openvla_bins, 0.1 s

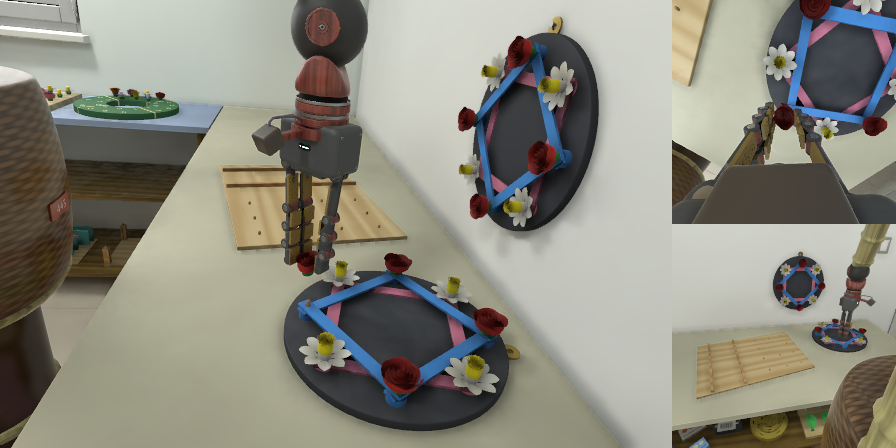R -35 39 563, -10 90 43, 76 35 -55, 30. Base. Camera 1161, 10 -90 -42

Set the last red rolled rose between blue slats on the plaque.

128 131 126 129 128 128 57 128 128 128
